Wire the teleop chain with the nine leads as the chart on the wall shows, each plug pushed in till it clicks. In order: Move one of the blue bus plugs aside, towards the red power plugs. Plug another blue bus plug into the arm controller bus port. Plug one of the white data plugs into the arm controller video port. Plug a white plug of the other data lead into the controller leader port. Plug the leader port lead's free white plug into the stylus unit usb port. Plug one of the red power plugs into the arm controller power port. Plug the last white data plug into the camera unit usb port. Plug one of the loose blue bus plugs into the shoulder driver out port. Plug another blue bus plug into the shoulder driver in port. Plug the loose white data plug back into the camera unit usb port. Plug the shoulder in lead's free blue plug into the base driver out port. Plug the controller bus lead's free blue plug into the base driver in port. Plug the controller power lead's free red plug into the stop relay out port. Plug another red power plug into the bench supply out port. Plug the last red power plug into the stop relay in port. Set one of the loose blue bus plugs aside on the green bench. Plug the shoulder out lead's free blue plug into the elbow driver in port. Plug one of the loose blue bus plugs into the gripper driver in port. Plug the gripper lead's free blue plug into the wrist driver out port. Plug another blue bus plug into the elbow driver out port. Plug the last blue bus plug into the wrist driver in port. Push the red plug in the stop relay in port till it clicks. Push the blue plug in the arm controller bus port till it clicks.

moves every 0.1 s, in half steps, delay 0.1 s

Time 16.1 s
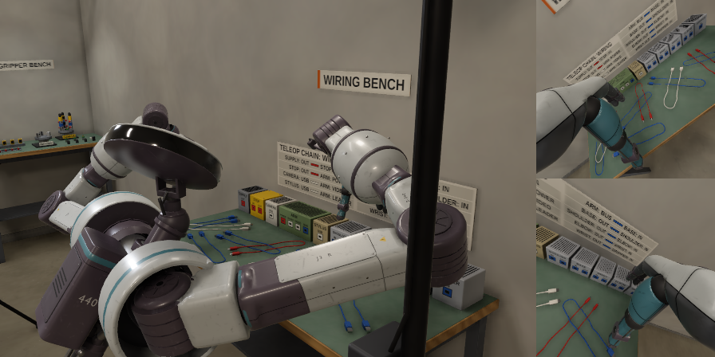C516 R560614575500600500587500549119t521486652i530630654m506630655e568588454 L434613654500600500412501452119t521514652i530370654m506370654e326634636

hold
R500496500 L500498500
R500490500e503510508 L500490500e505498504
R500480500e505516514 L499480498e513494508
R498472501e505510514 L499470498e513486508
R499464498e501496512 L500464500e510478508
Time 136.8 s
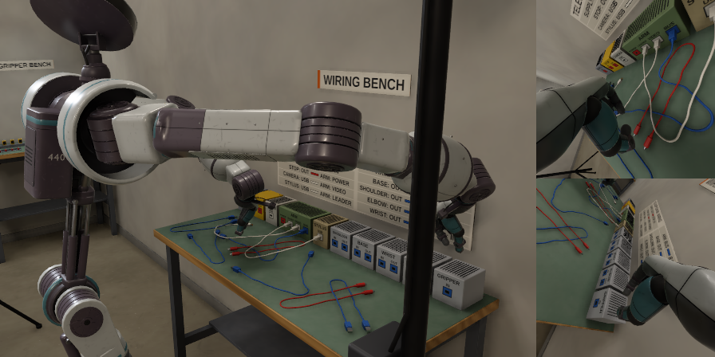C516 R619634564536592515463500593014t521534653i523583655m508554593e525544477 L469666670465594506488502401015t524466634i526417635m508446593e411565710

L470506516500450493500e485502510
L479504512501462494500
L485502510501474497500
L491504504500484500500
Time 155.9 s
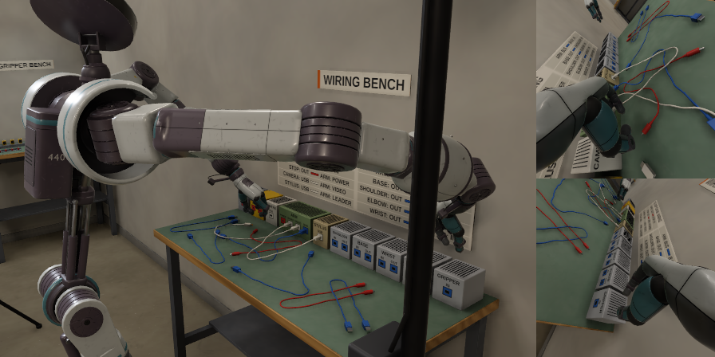C516 R619634564535592515463500593014t521534653i523583655m508554593e525544477 L485667715522595521422504562015t524467633i526417635m509446592e375535725

L492500498500468500500
L487502499501470504500e497490499
L482508498500476507500e497494499
L483506497500484507500e497496499
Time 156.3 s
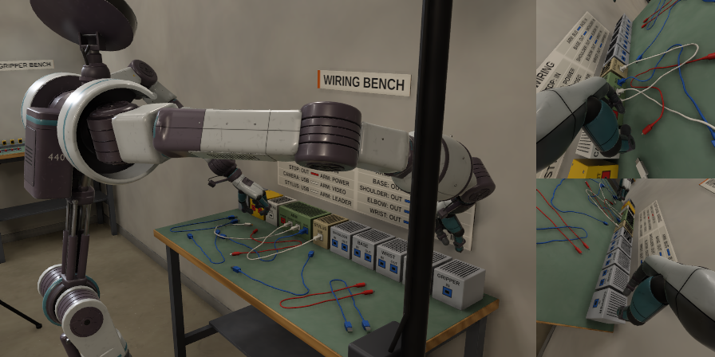C516 R619634564536592515463500593014t521534653i523583655m508554593e525544477 L484666715518595525410505544015t524467633i526417635m509446592e374533725

L487504499501492504500
L493502500499496503500
L497502499
hold
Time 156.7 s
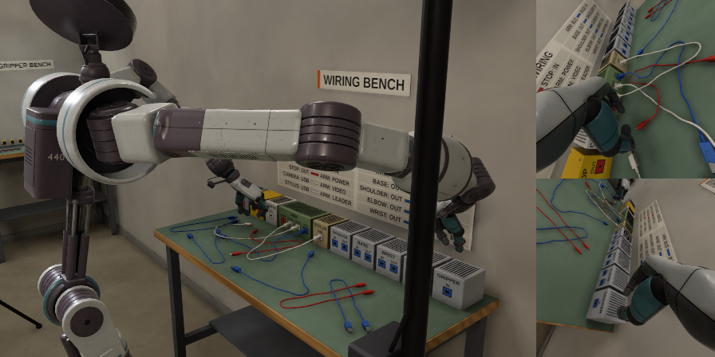C516 R619634564536592515463500593014t521534653i523583655m508554593e525544477 L481667715512596526407502536015t524467633i526417635m509446592e373533725

hold
hold
hold
L503520501502500499500
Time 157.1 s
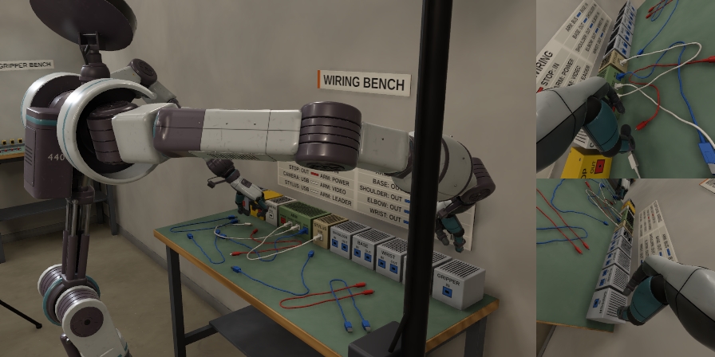C516 R619634564536592515463500593014t521534653i523583655m508554593e525544477 L481667715512596526407502536015t524467633i526417635m509446592e374533725

L504538499
L502554499
L504548502
L501542502
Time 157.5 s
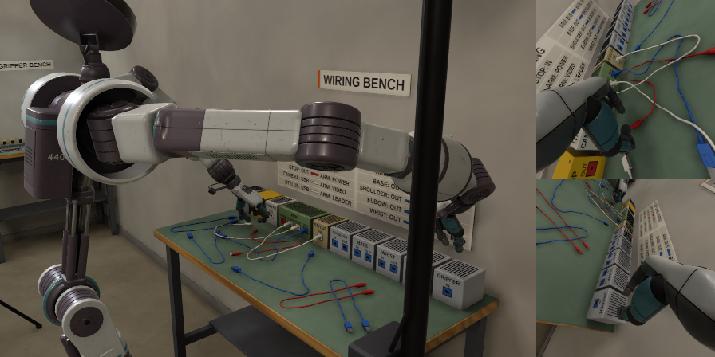C516 R619634564536592515463500593014t521534653i523583655m508554593e525544477 L482675715512596527407501536015t524467633i526417635m509446592e374539725

L500532500
L499520498
L499508498
hold
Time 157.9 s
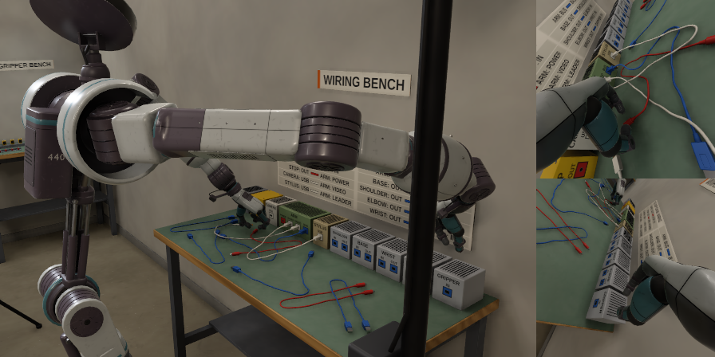C516 R619634564536592515463500593014t521534653i523583655m508554593e525544477 L482681715512596527407502536015t524467633i526417635m509446592e374546726

hold
L500502500t500499500i500501500
L500508500t499500500i499500500
L500514500500498500500t500498500i500502500m500500499
L499516498t500499500i500501500m500500501
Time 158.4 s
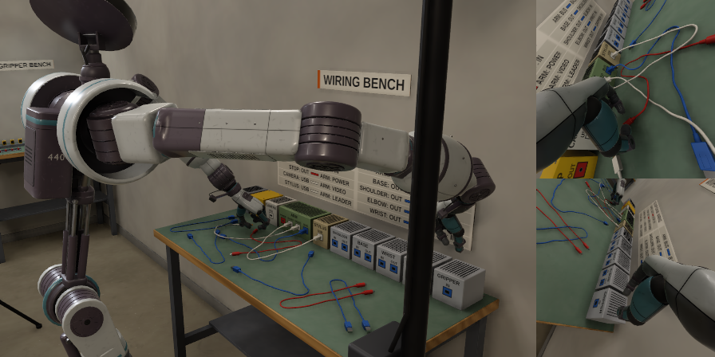C516 R619634564536592515463500593014t521534653i523583655m508554593e525544477 L482681715512596527407502536014t524466633i526417635m509446592e374547726

L500514500t500500501i500500501
L500510500t500498499i500502499m500500499
L500510500t500499500i500501500m499500500
L500508500t500501500m499500500
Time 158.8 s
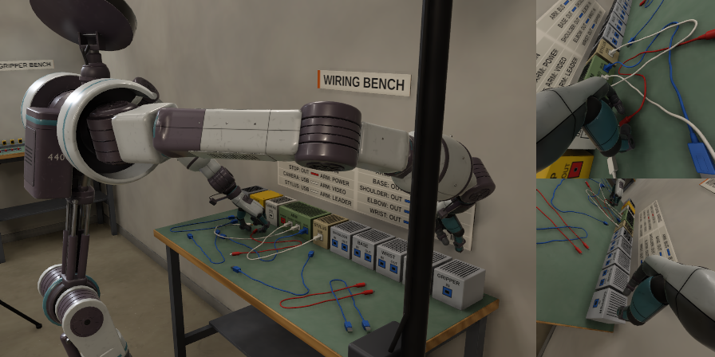C516 R619634564536592515463500593014t521534653i523583655m508554593e525544477 L482684715512596527406502535013t524465633i526418635m509446593e374550726

L500506500t500498500i500502500m500500499
L500504500t500500501i500501500m501500500
L500504500t500499500
Lt500498499i500503499m500500499
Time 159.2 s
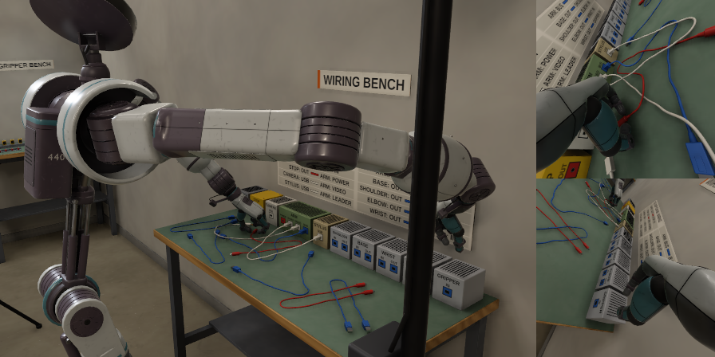C516 R619634564536592515463500593014t521534653i523583655m508554593e525544477 L482685715512596527406502535011t524464633i526420635m508446592e374551726

Lt501495498i501505499m500501496
Lt501495498i501505498
Lt500501501i500498501m500500502
Li499495502m500499504
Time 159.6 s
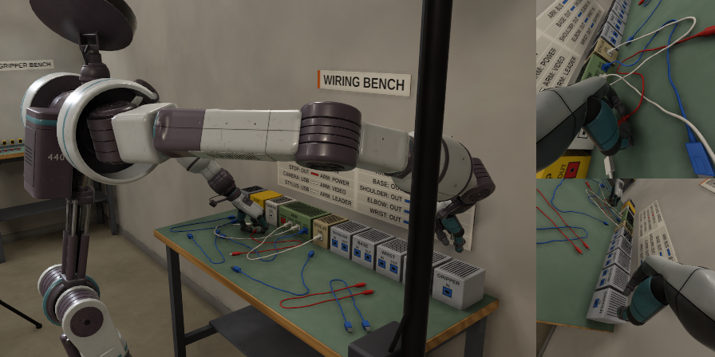C516 R619634564535592515463500593014t521534653i523583655m508554593e525544477 L482685715512596527406502535004t525460632i527424633m509446589e374552726

L500502500i499494503
L500506500
Li499496502
L500506500t499502501i499496503
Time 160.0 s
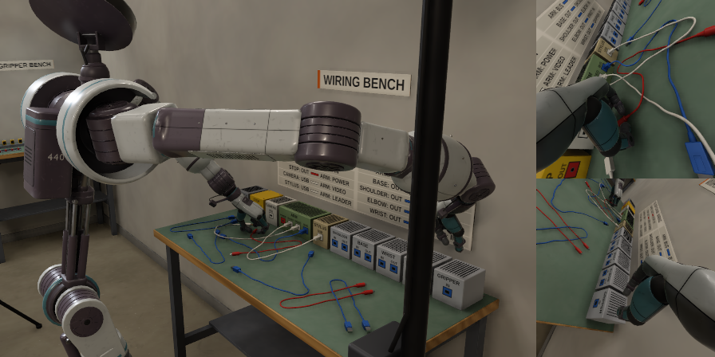C516 R619634564536592515463500593014t521534653i523583655m508554593e525544477 L482685715512596527406502535008t524462633i526421634m509446593e374552726

L500504500
hold
L500504500500500500500i499496503
hold
hold
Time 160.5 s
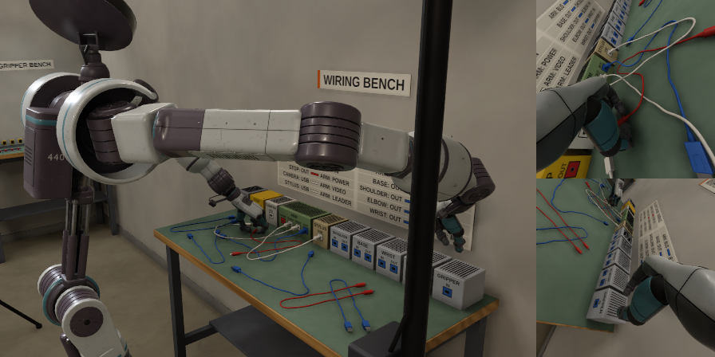C516 R619634564536592515463500593014t521534653i523583655m508554593e525544477 L481685714512596527406502535010t524464634i526421635m509446593e373552726

L503506501
Lt501498500i500500502
L503504501t500494500i500504501
L503504501i500505500
Li501505500
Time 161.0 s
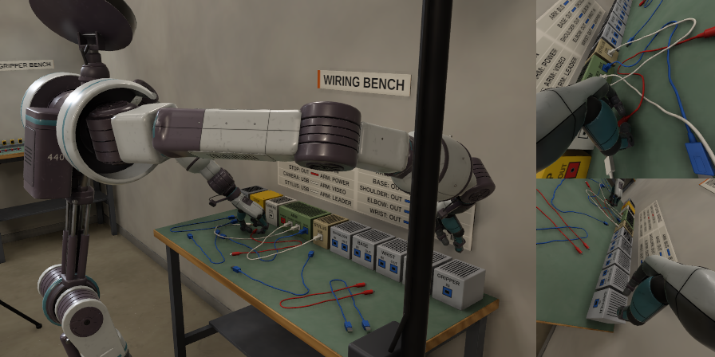C516 R619634564536592515463500593014t521534653i523583655m508554593e525544477 L482685714512596526407502535006t524460634i526423636m509446593e373552726

Lt500498500i500505500
Lt500498499i500505500
Lt500497500i500504501
Lt500500499i500501500
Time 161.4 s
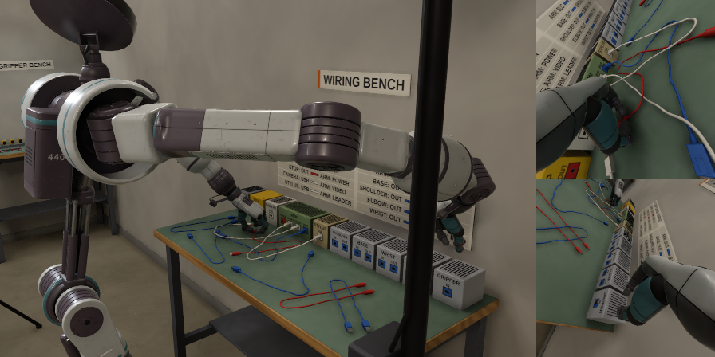C516 R619634564536592515463500593014t521534653i523583655m508554593e525544477 L482685714512596527406502535000t524457633i527428635m509446593e374552726

Lt501496498i501503498m500500498
Lt501493496i501507496m500501496
L501502502t502492496i502508496
L500498500t501491496i501509496m500500496
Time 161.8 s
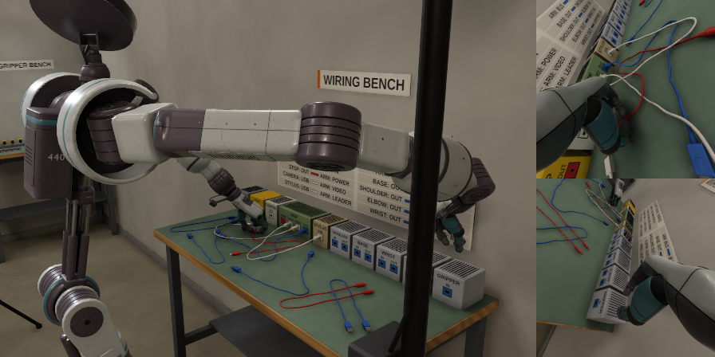C516 R619634564535592515463500593014t521534653i523583655m508554593e525544477 L482685714512596527406502535000t524456633i527429634m509446590e374552726

L500492500m500500496
L500484500t501494498i501506498m500500496
L501476502t501497499i501503499m500500496
L500474500m500500496
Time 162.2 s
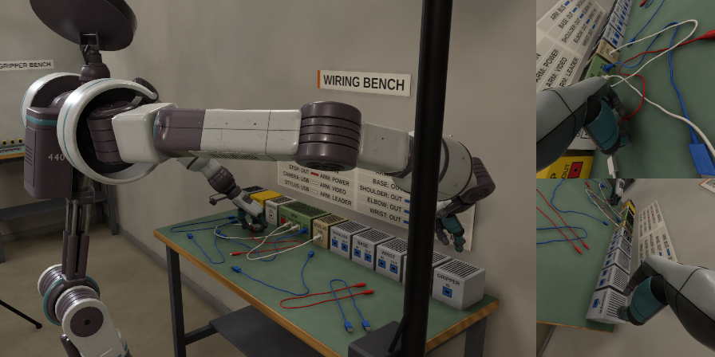C516 R619634564536592515463500593014t521534653i523583655m508554593e525544477 L482683715512596527406502535000t524456633i527429635m509446585e373550726

L499474498m500500496
L500478500t500496498i500504498m500500496
L500486500
L500492500m500499498
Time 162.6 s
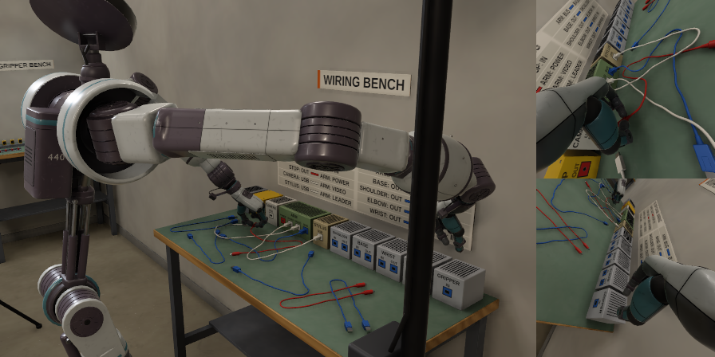C516 R619634564536592515463500593014t521534653i523583655m508554593e525544477 L482678715512596527406502535000t524457633i527429635m509446580e373545726

hold
hold
hold
L513488491500504500500t501495498i501505497m500499500
L525474480499508498500i501506497
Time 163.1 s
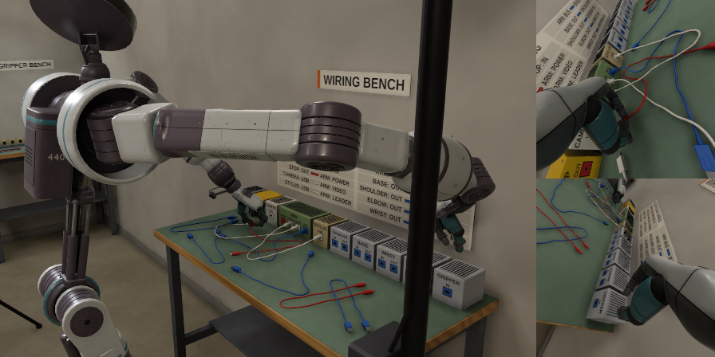C516 R619634564536592515463500593014t521534653i523583655m508554593e525544477 L482677714512596527407502535000t524457633i527429635m509445579e373544726

L540462466496518493500t501494498
L542464452493528490500
L551468439488544486500
L556472436485552481500t501493497i501508496
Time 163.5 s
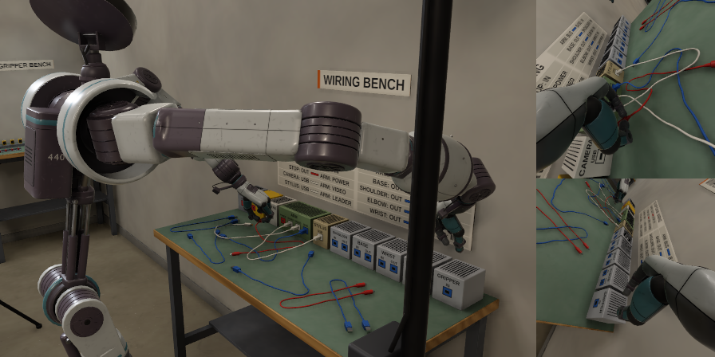C516 R619634564535592515463500593014t521534653i523583655m508554593e525544477 L490670706521595521413508549000t524456633i527429635m509444579e377541725

L558484451484548484500t502491496i502509495
L559498472487538487500t502490496i502510495
L553504496490524492500t502489495i502511494
L537508509495512496500t502488494i502512493
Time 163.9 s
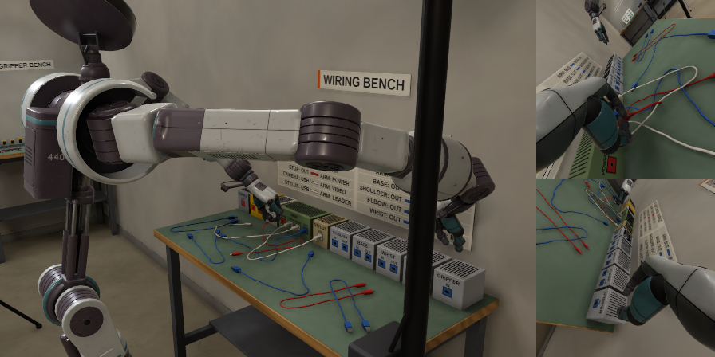C516 R619634564536592515463500593014t521534653i523583655m508554593e525544477 L503667697535594504434521572000t524456633i527429635m509444579e385545723

L519504511
hold
L498500501t502491496i502509495
Lt501495498i501506497
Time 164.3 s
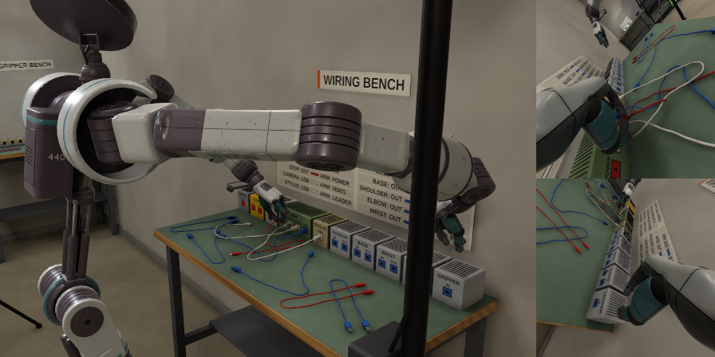C516 R619634564536592515463500593014t521534653i523583655m508554593e525544477 L507668699535593502436523574000t524456633i527429635m509444579e390547721

hold
L499502503t501494497i501507496
L494502516t502493497i502508496
L488504532t502492497e481510508
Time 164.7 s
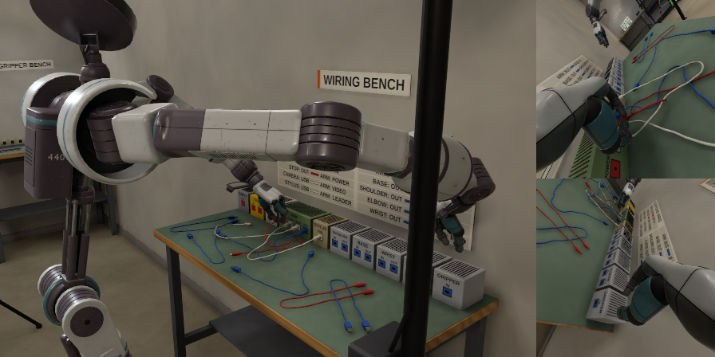C516 R619634564535592515463500593014t521534653i523583655m508554593e525544477 L506668699536593502436523574000t524456633i527429635m509444579e389548722

L481504547e469520511
L477508555t501492497e465528512
L482510558i501508495e471526507
L487520552
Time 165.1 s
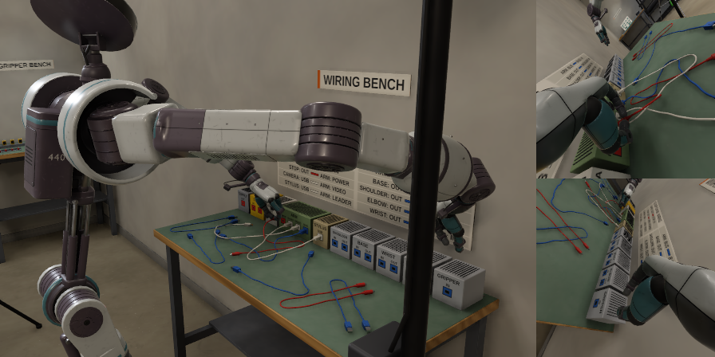C516 R619634564536592515463500593014t521534653i523583655m508554593e525544477 L503669709536593502436523574000t524456633i528429636m509444579e384551723

L497532536t501491496i501510494
L509534520i501509495
L515528512t501492497
L514518510
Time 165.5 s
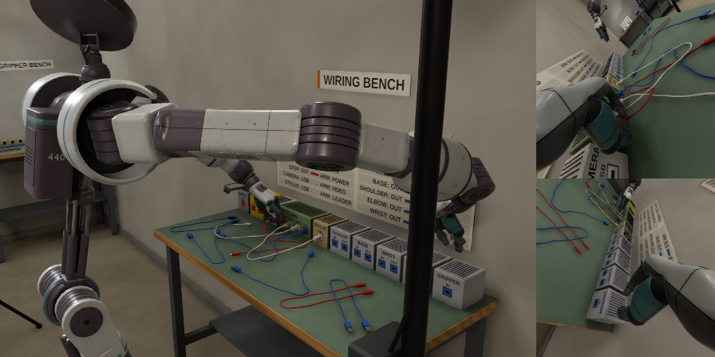C516 R619634564536592515463500593014t521534653i523583655m508554593e525544477 L502675715535594502436523574000t524456633i527429635m509444579e384557723

L509508506i502508495
hold
hold
hold
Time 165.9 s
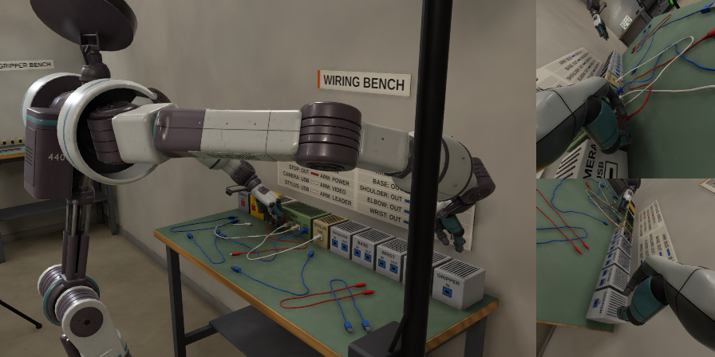C516 R619634564536592515463500593014t521534653i523583655m508554593e525544477 L504677716535593502436523574000t524456634i528429635m509444579e386559722

L503500501t502491496i502510494
L505500504501498502500t502490496
L508498504i502511494
L509498506t501490495
L506500506
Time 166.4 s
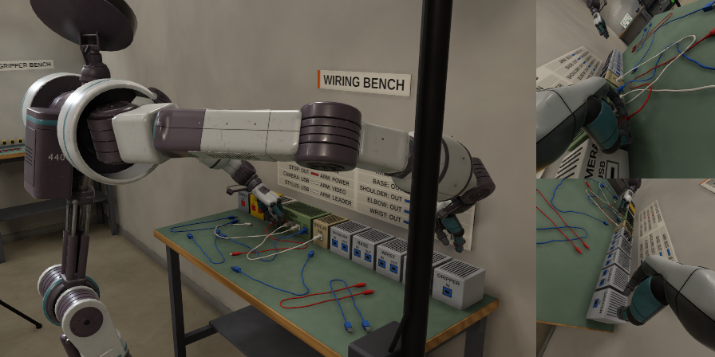C516 R619634564536592515463500593014t521534653i523583655m508554593e525544477 L505676717535594503435522573000t525456634i529429636m509444579e387559722

L505502504
hold
hold
hold
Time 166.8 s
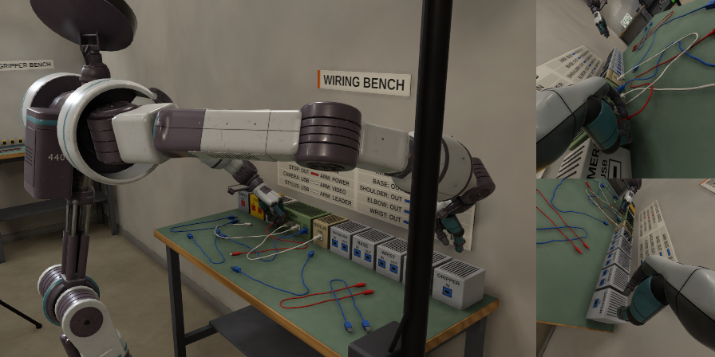C516 R619634564536592515463500593014t521534653i523583655m508554593e525544477 L506677718535594503435522573000t524455633i529430636m509444579e388559722

L504498502500502500500
L507496503501506497500
L511496505502508496500t502489495i500513492e497514499
L510496508507506493500t502486494i501514491e487520502
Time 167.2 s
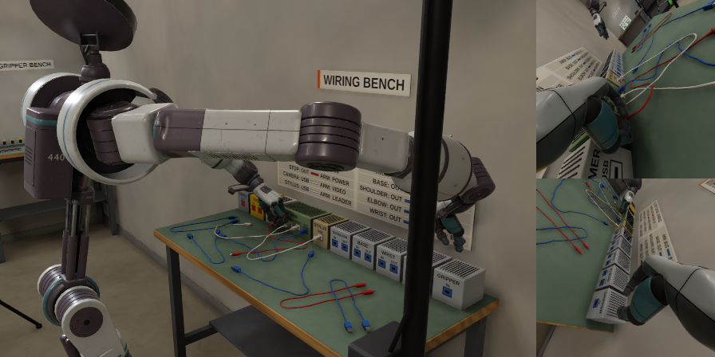C516 R619634564536592515463500593014t521534653i523583655m508554593e525544477 L506676718536593502438522575000t525456633i529430636m509444579e388560721

L510496508509504489500t502483492i502516490
L511494509512504485500t501481490i502518488
L512498507513504487500t500479489i500519487
L512496511511504488500t501476486i503521485
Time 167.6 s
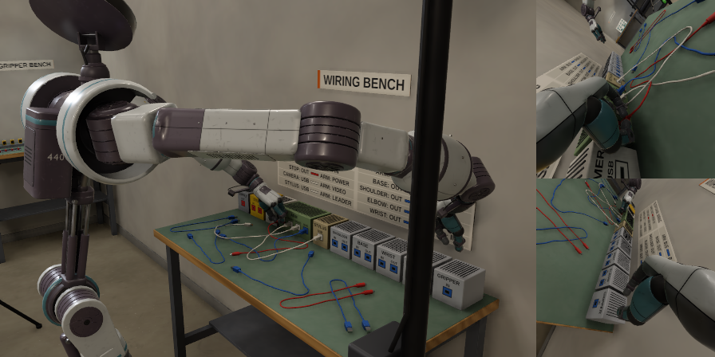C516 R619634564536592515463500593014t521534653i523583655m508554593e525544477 L508676718543590506442522578000t528457634i529430635m509444579e385563722

L513496513508502490500t500476486i504521486
L515498514
L513498515t497476485i504520487
L513498515502500499500
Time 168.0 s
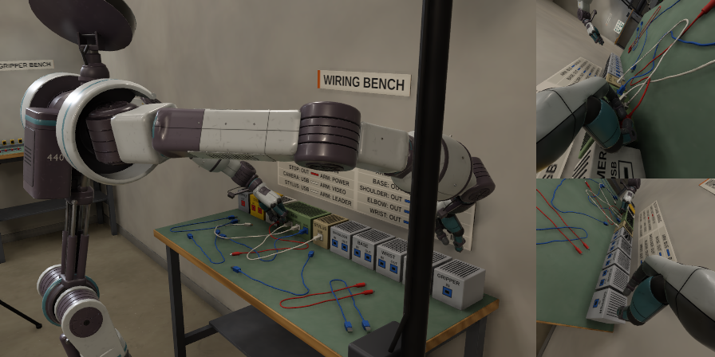C516 R619634564536592515463500593014t521534653i523583655m508554593e525544477 L509675719547588510444521580000t532456634i527431635m509444579e382566722

L512498514
hold
hold
L511498512502500499500
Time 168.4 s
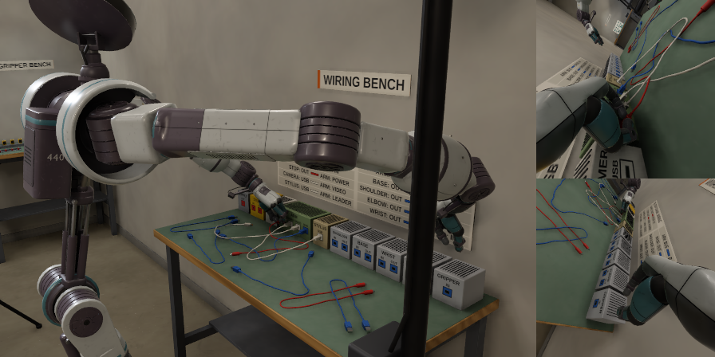C516 R619634564536592515463500593014t521534653i523583655m508554593e525544477 L509675719548587510445521581000t532456634i528431635m509444579e382566722

L512498511504500495500
L512498511504500492500
L512496511504500492500
L513496513506502494500
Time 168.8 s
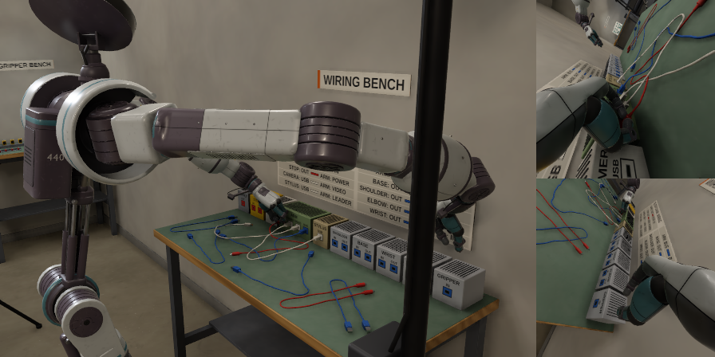C516 R619634564536592515463500593014t521534653i523583655m508554593e525544477 L509675720552585512447521582000t532456634i528431635m508444579e381568723

L515496512506502494500
hold
L516496513
L517496515
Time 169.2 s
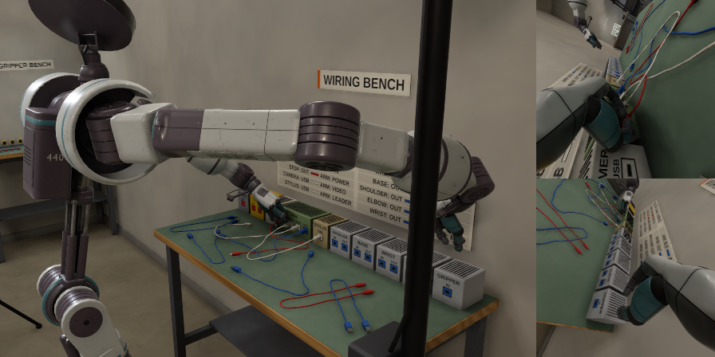C516 R619634564536592515463500593014t521534653i523583655m508554593e525544477 L509675720554583513449520583000t532456634i528431635m509444579e379570723

hold
hold
hold
L510496508t495478487i503520488
L504496502t495480488i503518489
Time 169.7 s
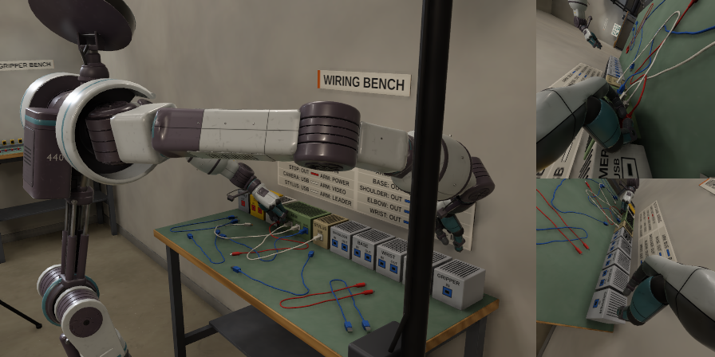C516 R619634564536592515463500593014t521534653i523583655m508554593e525544477 L509675720554583513449520584000t532456634i528430635m509444579e379570723

L500496500t495481489i503516490
L498496497t495482490i503515491
Lt495483490
Lt495484491i503514492
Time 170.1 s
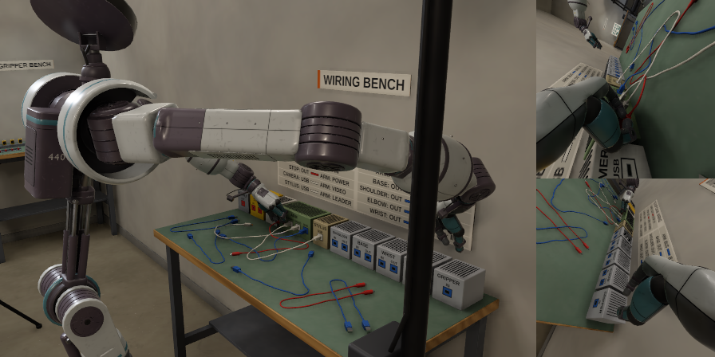C516 R619634564535592515463500593014t521534653i523583655m508554593e525544477 L509675720554583514449520583000t531456634i527430635m509444579e378569723

hold
hold
L499496498t496485491i503513492
L498496497
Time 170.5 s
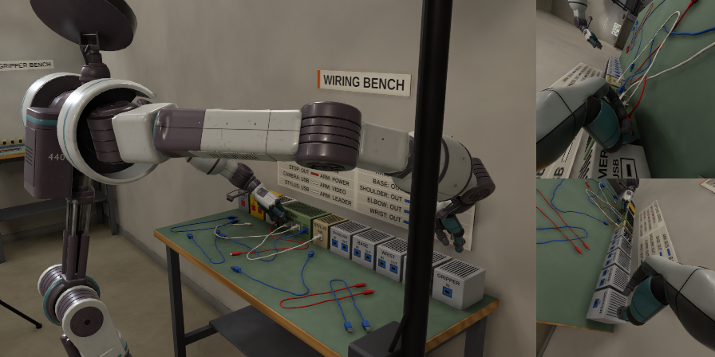C516 R619634564535592515463500593014t521534653i523583655m508554593e525544477 L509675720554583513448520583000t531456635i528430636m509444579e378569723

hold
hold
L499494496
hold
